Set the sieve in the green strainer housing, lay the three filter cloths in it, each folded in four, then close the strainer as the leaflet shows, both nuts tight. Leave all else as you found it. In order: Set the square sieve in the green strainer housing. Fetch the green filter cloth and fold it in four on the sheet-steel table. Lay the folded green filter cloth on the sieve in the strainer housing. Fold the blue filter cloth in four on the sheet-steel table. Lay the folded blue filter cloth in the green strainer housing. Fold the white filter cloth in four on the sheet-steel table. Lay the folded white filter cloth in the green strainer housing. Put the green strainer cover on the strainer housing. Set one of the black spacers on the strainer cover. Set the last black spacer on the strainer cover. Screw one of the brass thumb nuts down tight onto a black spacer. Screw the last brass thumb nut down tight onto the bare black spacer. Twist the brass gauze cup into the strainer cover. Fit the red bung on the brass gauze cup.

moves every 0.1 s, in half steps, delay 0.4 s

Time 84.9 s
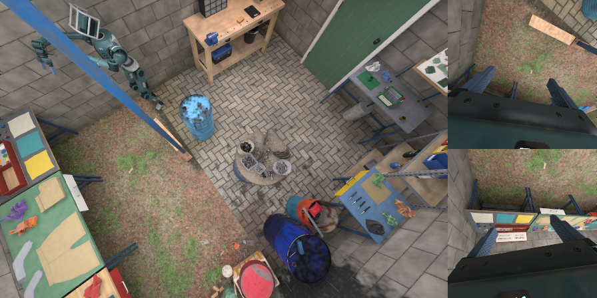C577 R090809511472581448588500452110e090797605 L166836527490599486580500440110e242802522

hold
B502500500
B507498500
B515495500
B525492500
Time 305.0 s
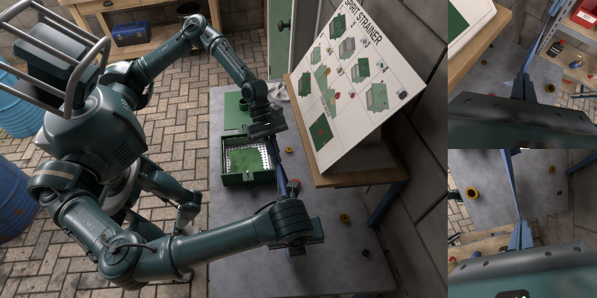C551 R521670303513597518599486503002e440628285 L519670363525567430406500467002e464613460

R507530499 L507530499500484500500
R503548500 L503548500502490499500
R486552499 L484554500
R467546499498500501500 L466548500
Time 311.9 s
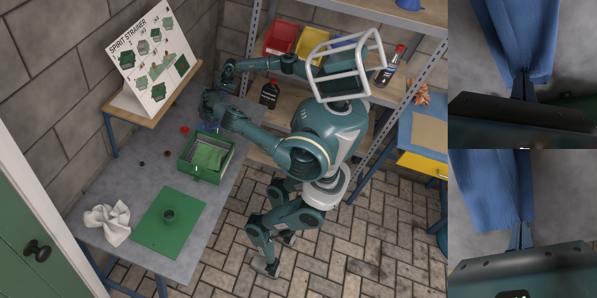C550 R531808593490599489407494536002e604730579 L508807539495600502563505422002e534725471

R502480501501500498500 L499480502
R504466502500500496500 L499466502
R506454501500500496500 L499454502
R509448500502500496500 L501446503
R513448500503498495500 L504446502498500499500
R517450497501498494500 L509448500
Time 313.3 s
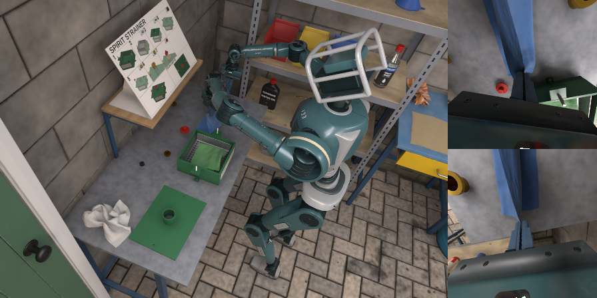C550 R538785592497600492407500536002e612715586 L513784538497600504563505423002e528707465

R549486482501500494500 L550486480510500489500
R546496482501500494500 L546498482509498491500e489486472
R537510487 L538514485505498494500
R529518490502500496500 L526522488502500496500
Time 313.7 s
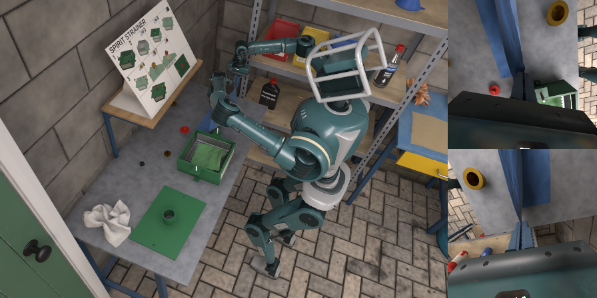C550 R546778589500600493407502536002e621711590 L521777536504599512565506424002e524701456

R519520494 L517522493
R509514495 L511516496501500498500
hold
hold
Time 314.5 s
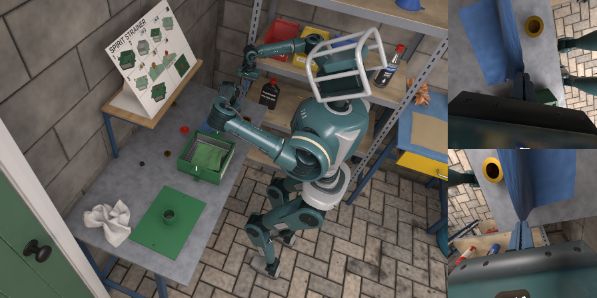C550 R560780584505600494407506536002e630710592 L536779530513597520566507425002e520700449

R512510494 L520512490495490502500
R512512494 L521516488493488501500
R510514494 L519518489490488502500
R507516495 L512518493490488502500
R504516497 L507520495492488503500
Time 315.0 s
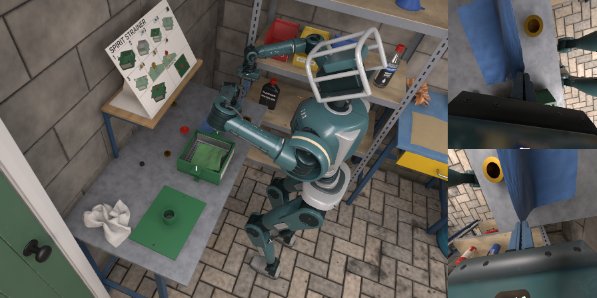C550 R561781583505600494407506536002e631711593 L537780530511597520568507427002e521699450

R502514501 L504520495492488503500
R499514502 L501518498493488501500
R496514503 L497518501495490502500
R495512502 L495516502495492502500
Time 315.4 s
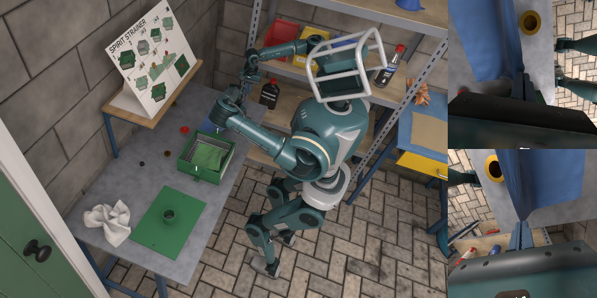C550 R563784582505600494407506536002e633712593 L541784528508599514574504433002e522698453

R497508501 L495510502
R499502502 L497506501497498501500
L498502499
hold
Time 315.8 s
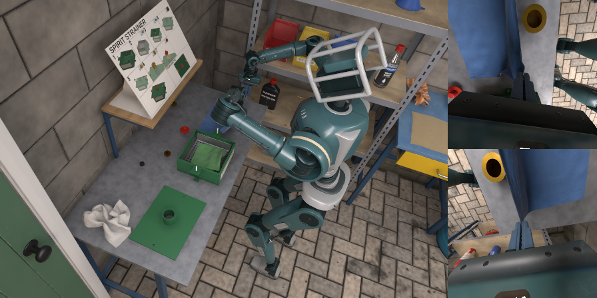C550 R563786582505600494407506536002e632713593 L541788527506599511579502439002e524699456

R500500500
hold
R495498502 L496496500
R487494505 L488492503
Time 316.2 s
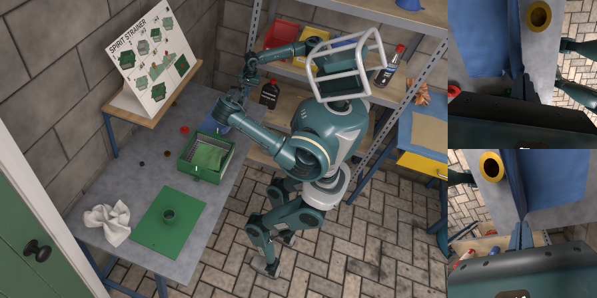C550 R562788582505600494407506536002e632714593 L541790528505600508581501441002e525700458

R478490509499500502500 L477490507
R467490513498500504500 L468488511500498500500e502496501
R462492515498500504500e475494492 L464490514500494500500
R462496515500500504500 L464496514498488499500
R465500512500500504500 L468500511498486499500
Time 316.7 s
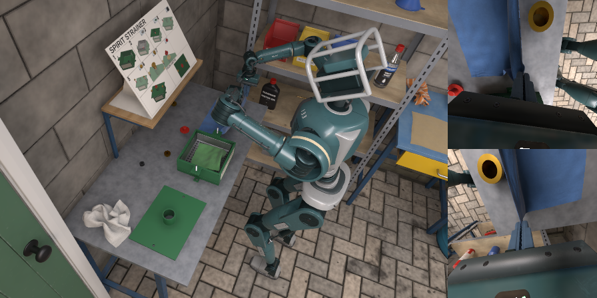C550 R560787583504600494407506536002e630713592 L539788528505600508581501441002e524700457

R472502511498500504500 L471500510498486499500
R475502510498500504500 L475500510499486502500
R478502509 L479502507499486502500
R479504507501500503500 L479502506498484499500
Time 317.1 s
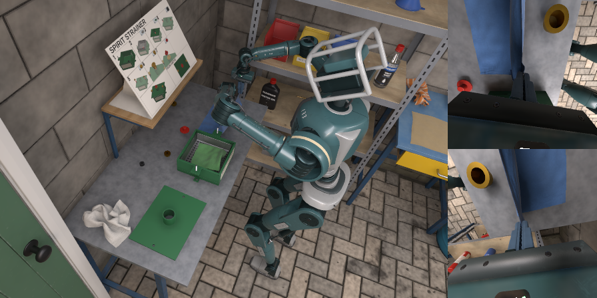C550 R552786586501600493407504536002e625713591 L531787531505600508584500446002e525701458

R480504508 L481504506498484499500
R483506507499500502500 L481506506499486502500
R483510507499500502500 L481508506499486502500
R481512506501500503500 L482510505498486499500
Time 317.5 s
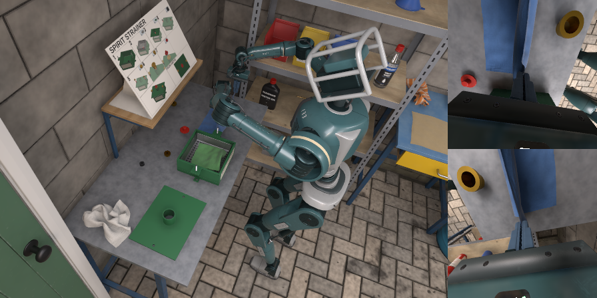C550 R546786588499600492407502536002e620714589 L525787533504600508590500456002e525703459

R481512506501500503500 L482512505498484499500
R484512506499500502500 L484512506498484499500
R486514506499500502500 L484512506498486499500
R486516506499500502500 L484514506499486502500
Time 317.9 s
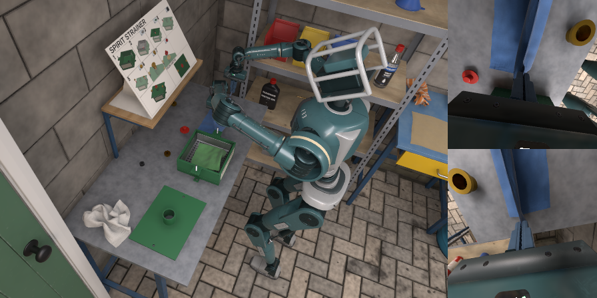C550 R542788589497600491407501536002e617716588 L521788534503600508594500466002e526705461

R484514506499500502500 L484514506499484502500
R486514506501500503500 L485516504498484499500
R487518505500500504500 L485516504498486499500
R484520506 L482518505499486502500
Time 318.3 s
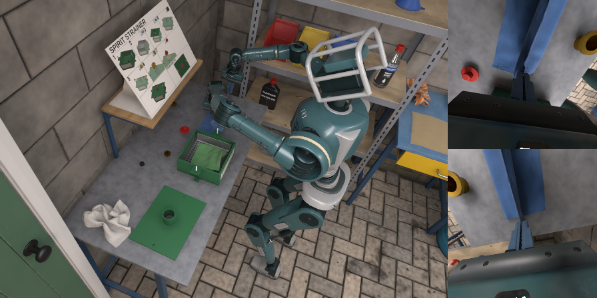C550 R539791590496599491407499536002e613718586 L518791536503600507597499477002e526708463

R483522507498500504500 L482522505499486502500
R483528507 L481526506498486499500
R486530506501500503500 L484528506498488499500
R488526506501500503500 L487524505
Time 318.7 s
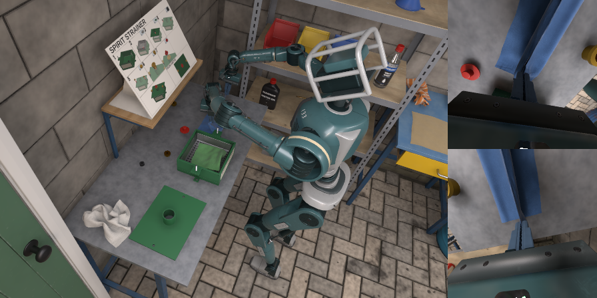C550 R535795591493599490407497536002e611721585 L514795537502600507599499488002e528712465

R493520505501500503500 L489518504500496500500
R496514505499500502500 L495512502
L498506499
hold
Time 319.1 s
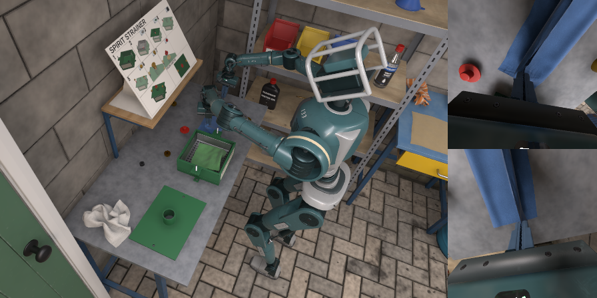C550 R532801593491599489407496536002e607725582 L511801538502600506600498497002e530717467

R500498500
hold
R502494501 L501494498
R506484501 L505484498499502502500
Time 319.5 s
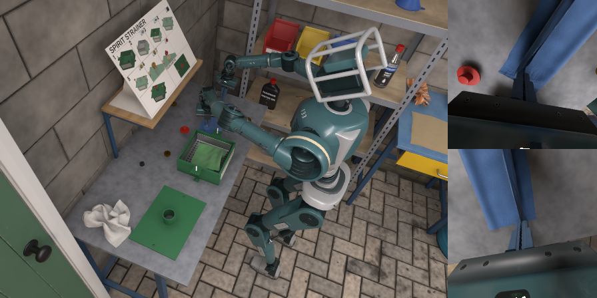C550 R531803593490599489407495536002e605727580 L510803538502600506600498498002e531720469

R512472497504500497500 L512474494499504502500e491468491
R518464495e523468518 L517466493500508500500e486460487
R523460493502500496500e523466518 L522464491500512500500e489460481
R526458493502500496500 L525464490500514500500e489462481
R529464492503500495500 L526466488500514500500e489466481
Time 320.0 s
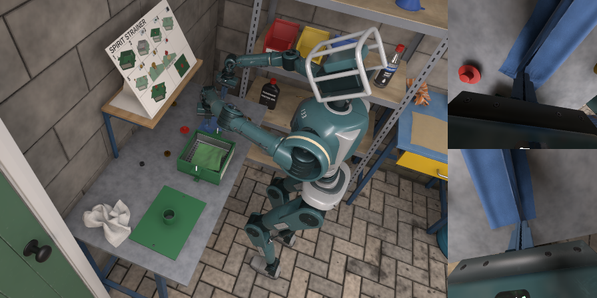C550 R531801593490599489407495536002e606726581 L511800538501600506600499497002e531719468

R529466492 L528468489500516500500e492466480
R531470491502500496500 L530474488501516498500e494470486
R537476489503500495500 L533480487501516498500
R537482487 L534484485500514500500
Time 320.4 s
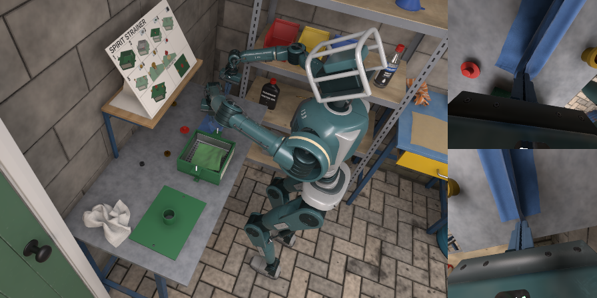C550 R536792591492599491407496536002e611719585 L516793536502600507599499488002e528710465

R537486487502500496500 L536490486500510500500
R534492490502500496500 L532494489500506500500
R526496493 L522498491
R516498494 L512498493
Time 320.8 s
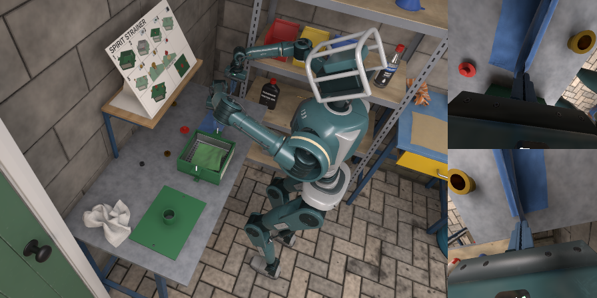C550 R543786589495600493407498536002e618715588 L522787534503600508597499476002e526704461

R507500499501500498500 L506500496
hold
hold
hold
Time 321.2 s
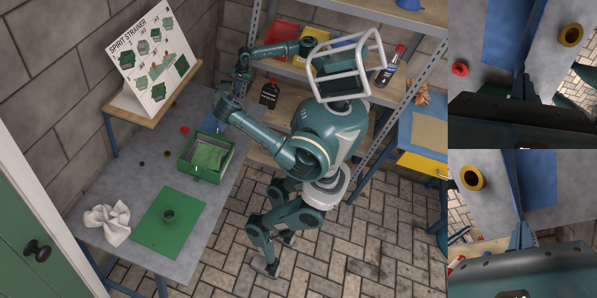C550 R549785587496600493407499536002e624713591 L528786532503600508596499473002e526700459

hold
hold
hold
hold
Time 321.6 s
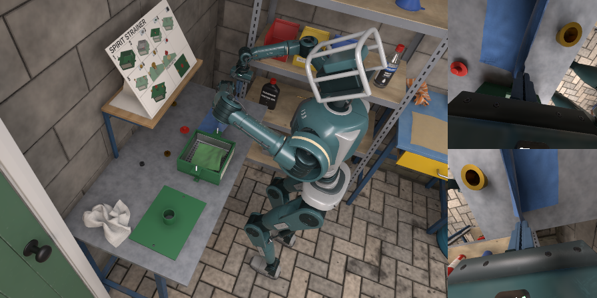C550 R550785586497600493407500536002e625713591 L529786532503600508596499473002e526700459

hold
R492504503 L493506501
R484510506500500500500 L485510504
R479518507499500502500 L477516507498496499500
R475522510 L473518509498494499500
R472526511499500502500 L472522511499490502500
R472526511498500504500 L473524509499488502500
R476524508 L476524508498488499500
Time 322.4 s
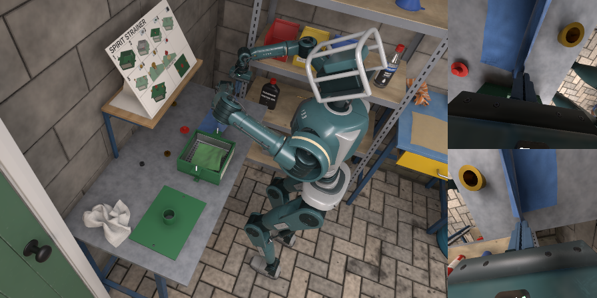C550 R548786587497600493407500536002e623714590 L527787532503600508596499473002e525701459

R476524508499500502500 L479522507498486499500
R478524509499500502500 L479524507500486500500
R479524507498500504500 L479524507499486502500
R479524507 L479524507497486501500
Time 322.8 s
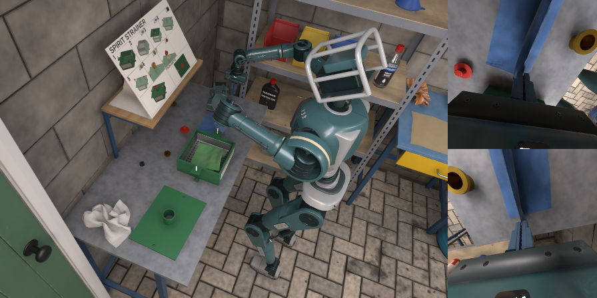C550 R543791589495600492407498536002e618717588 L522791534502600507598499479002e526706462

R478524509499500502500 L476524508498486499500
R475526510499500502500 L476526508500488500500
R475526510499500502500 L477526507499490502500
R478524509501500503500 L477524507499492502500
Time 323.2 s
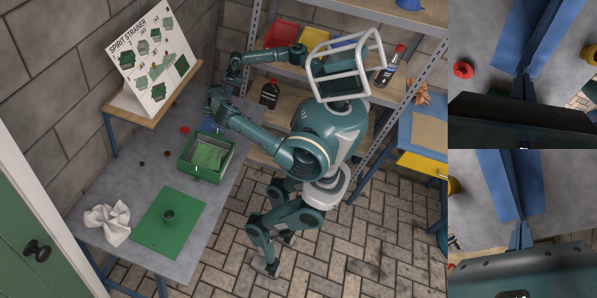C550 R538796591493599491407497536002e613721586 L517796536502600507599499489002e527711464

R480522508500500504500 L479522506498494499500
R484518506 L484516506
R488512506 L489510504500498500500
L495506502
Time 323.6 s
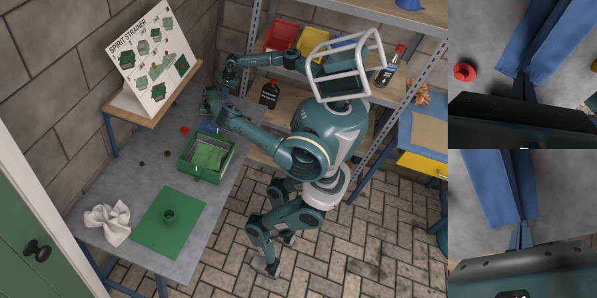C550 R532802593492599489407496536002e606726581 L512802538502600506600499498002e530718467

R499502502
hold
hold
R500500500 L496500500501500503500
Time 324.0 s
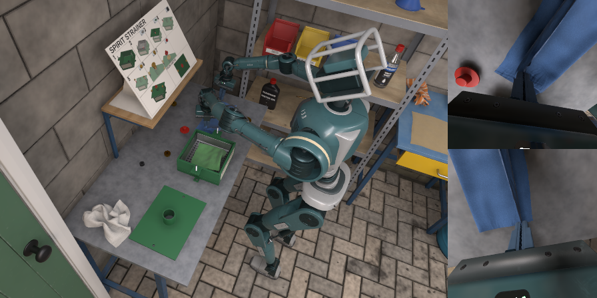C550 R528806594490599489407495536002e602729578 L509805539502600506600498501002e532723470

R498502499 L490502502
R496504498 L486504502502498505500
R496506500 L483504503504498506500
R496506500 L483504503504500506500
